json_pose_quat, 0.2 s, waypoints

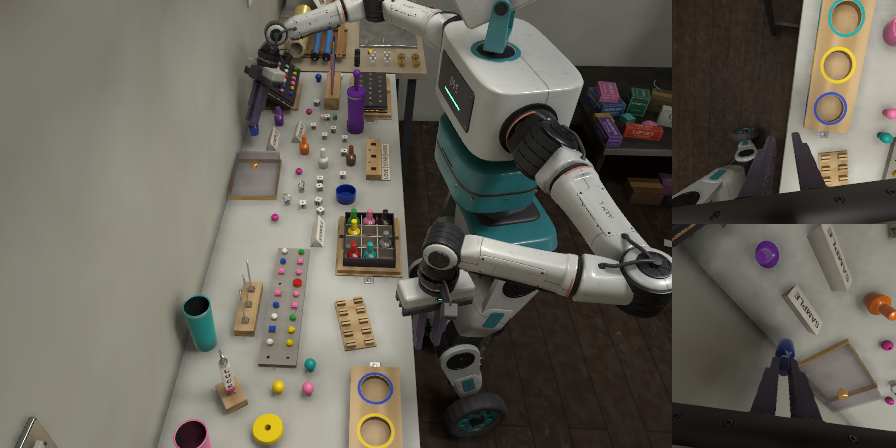R 583 -460 101, 36 23 -91, -55 84 0, 14. L 299 419 123, 0 0 -100, 100 5 0, 25. Base. Camera 578 1018 1029, -12 -72 -69, -99 17 0
{"right": {"position": [0.583, -0.460, 0.101], "rotation": [0.209, -0.279, 0.935, 0.061], "gripper": 0.014}, "left": {"position": [0.299, 0.419, 0.123], "rotation": [0.001, -0.689, -0.725, 0.001], "gripper": 0.025}, "base": [0.000, 0.000, 0.000]}

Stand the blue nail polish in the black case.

{"right": {"position": [0.568, -0.428, 0.135], "rotation": [0.206, -0.319, 0.922, 0.070], "gripper": 0.000}}
